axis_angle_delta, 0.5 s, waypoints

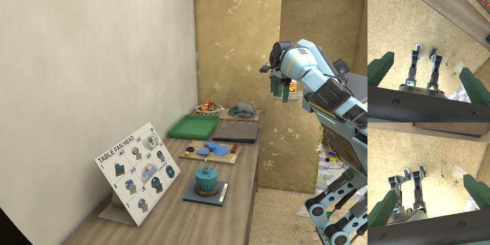R 332 -276 311, 0 0 -100, 0 -100 0, 110. L 429 55 375, 0 0 -100, 0 -100 0, 110. Base. Camera 868 1225 692, 1 -94 -33, -100 1 -6

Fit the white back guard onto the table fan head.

right position: 0.5 -1.3 0.6; rotation: 0.39 -0.92 0.01 1.3
